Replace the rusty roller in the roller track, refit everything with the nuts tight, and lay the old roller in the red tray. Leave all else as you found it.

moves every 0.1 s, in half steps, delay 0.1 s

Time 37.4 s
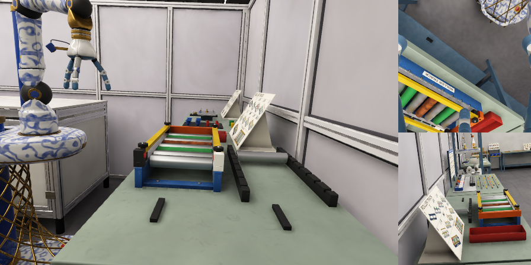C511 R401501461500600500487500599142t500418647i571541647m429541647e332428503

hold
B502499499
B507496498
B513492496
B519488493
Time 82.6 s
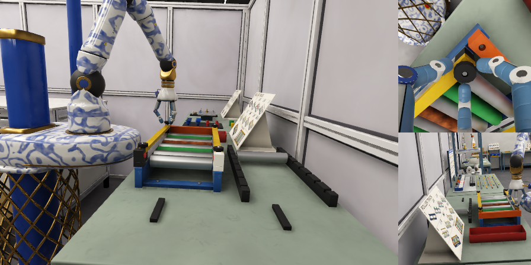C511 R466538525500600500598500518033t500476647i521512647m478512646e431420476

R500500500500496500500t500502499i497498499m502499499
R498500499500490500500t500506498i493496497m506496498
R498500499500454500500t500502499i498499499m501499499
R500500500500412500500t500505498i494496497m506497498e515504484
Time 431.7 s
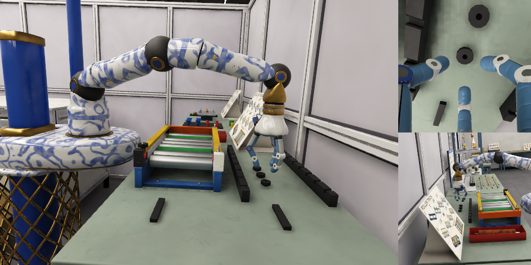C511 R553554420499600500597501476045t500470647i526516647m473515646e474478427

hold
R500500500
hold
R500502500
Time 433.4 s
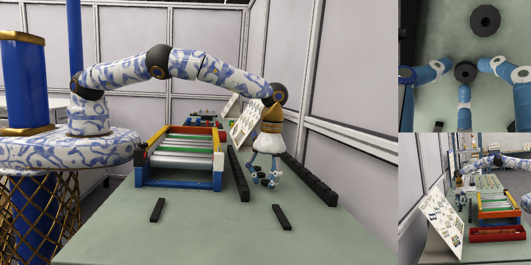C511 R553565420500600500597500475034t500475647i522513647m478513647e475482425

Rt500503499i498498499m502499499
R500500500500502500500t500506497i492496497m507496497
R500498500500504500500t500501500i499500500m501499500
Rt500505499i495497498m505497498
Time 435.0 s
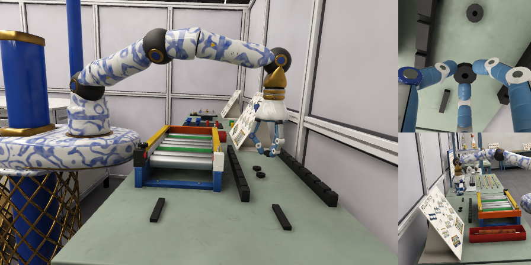C511 R553539420500600500596500473024t500481646i518510646m482510646e472472428

R477430497499446502500t500505498i494497497m507496497e476470490
R469464496499428502500t500504498i495498497m506497497e470470479
R464490498500418500500t500503498i496499498m505497498e465472469
R464502498500416500500t500503499m504497498e463478468
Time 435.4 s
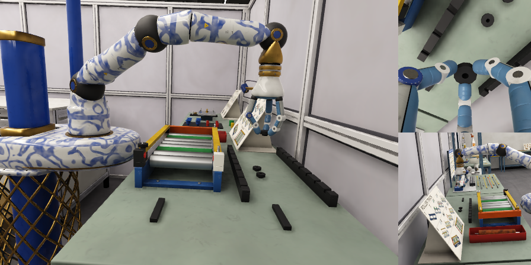C511 R548527420500600499599500516024t500481646i518510646m482511646e467464426

R462502498500416500500t500505498i493497498m507496497e465482469
R464502498500416500500t500508496i489494495m511493494e465486469
R463504496500416500500t500509496i488494495m512493494e467488469
R463504496499414502500i489495495e466492471
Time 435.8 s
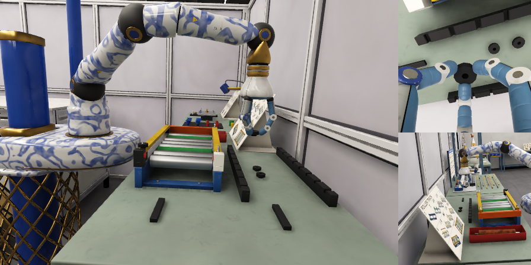C511 R540527419501600500568500573023t500481646i517510646m482511646e459459419

R464502498499416502500i489495495m512493494e468496472
R464502498500416500500m513493494e468496472
R465502497500416500500e466498471
R462502498500414500500e468500472
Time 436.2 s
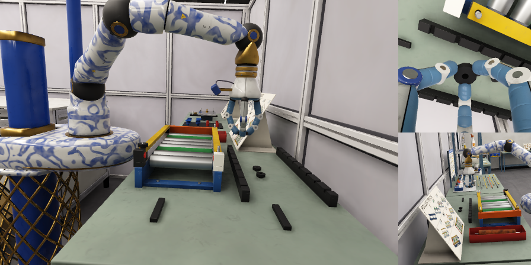C511 R531528419501600500510500599023t500482645i517510646m482511646e451457413

R464504498500416500500e467502474
R464504498500416500500e469506475
R465502497499416502500e470510473
R465502497499418502500
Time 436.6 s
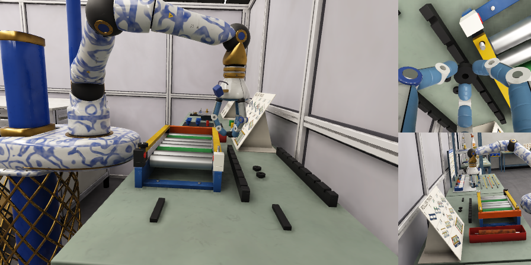C511 R523529418501600500448500585023t500482645i517510646m482511646e444458407

R467504497500422500500
R473502498500436500500
R479502498500454500500
R489502500500474500500
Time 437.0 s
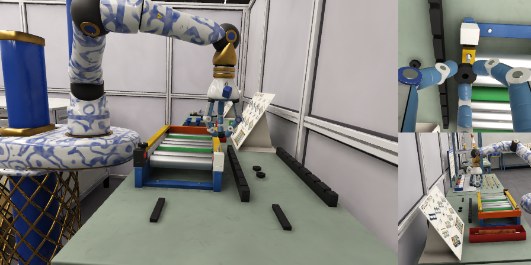C511 R517530418500600500412500547023t500482645i517510646m482511646e438459402

hold
hold
hold
R500508500
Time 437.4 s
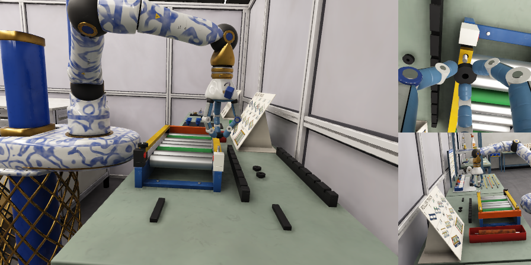C511 R516530418501600500408500540023t500482645i517510646m482511646e436459401

R501518498e505514493
R501522498
R500518500
R500514500
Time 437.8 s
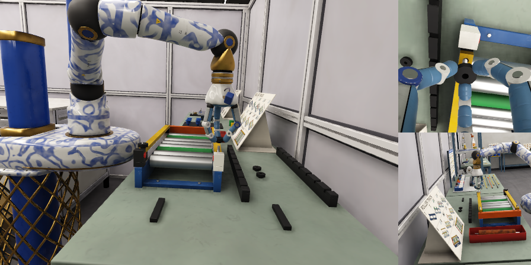C511 R516534417500600500408500540023t500482645i517510646m482511646e437462400

R502512501
R500512500
R500512500
R500514500
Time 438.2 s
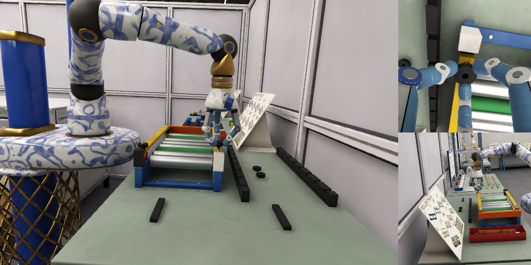C511 R516536417500600500408500540023t500482645i517510646m482511646e437463399

R500514500
R500508500
R500502500
hold
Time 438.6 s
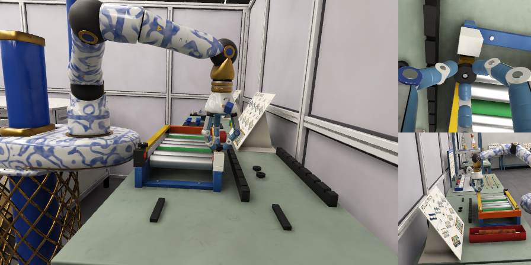C511 R516539418500600500408500540023t500482646i517510646m482511646e438464399

hold
R500500500500550500500
R500500500500598500500e500476515
R500498500502612501500t500507497i489496495m512493494
R500498500502614501500
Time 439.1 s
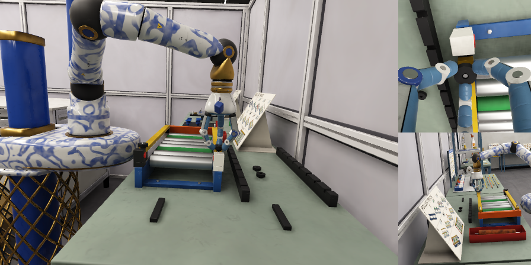C511 R516539418501600500429500570023t500482646i518509646m483511646e438461401

R500500500502614501500e504470523
R502500501502616501500
R502500501502616501500e507472525
R502500501500616500500i487497495m510492494
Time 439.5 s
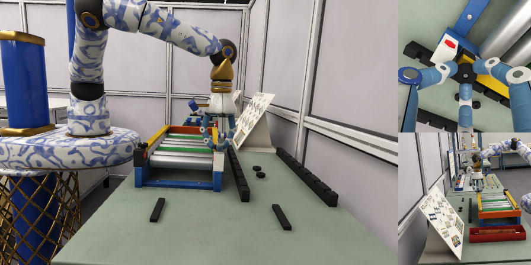C511 R516539417500600500508500600023t500482646i518510646m483511645e438454406

R502500501500616500500e506474528
R502500501502616501500t500508497i485497494m510491494
R502500501502614501500
R502500501500614500500e510476530
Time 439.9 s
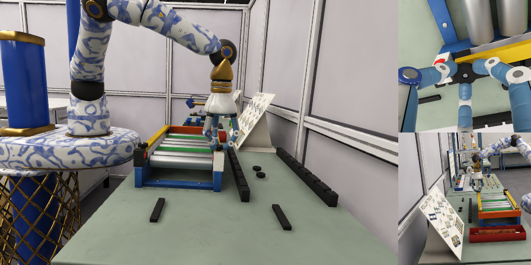C511 R516539418500600500583500556023t500481646i518509646m483511645e440448412

R503500499500616500500
R503500499502614501500i488498495m511494495
R503500499501614498500e508482529
R501500498500614500500
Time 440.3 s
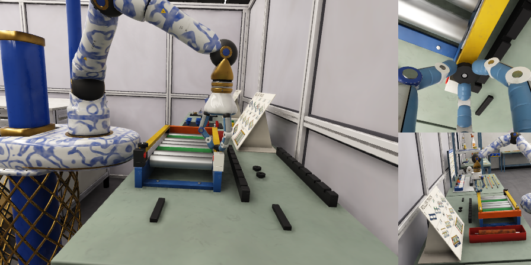C511 R516539418500600500596500473023t500481646i517509646m482510645e442443419

R501500498500616500500t500508497i489499496m510495495
R501500498500614500500t500507497i490499496
R501500498500614500500m509495496e509490525
R501500498500614500500
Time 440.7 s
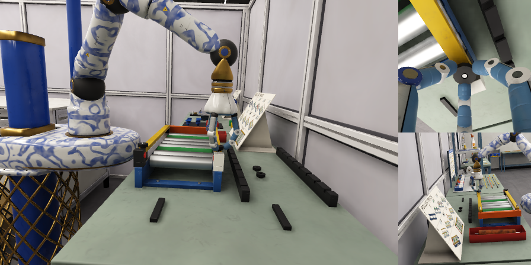C511 R516539418500600500540500408023t500481646i517510646m482510646e444439427

R500500500500614500500
R500500500500614500500
R498502499500616500500m511494495e509494525
R498500499500614500500
